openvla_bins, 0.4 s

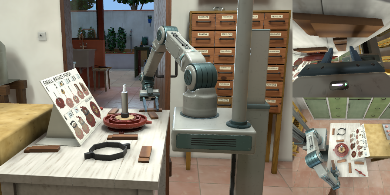R 30 63 1732, 13 80 -59, 99 -4 15, 54. Base. Camera 456, 0 -98 -21

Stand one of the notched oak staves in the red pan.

128 135 129 128 128 128 125 128 128 128
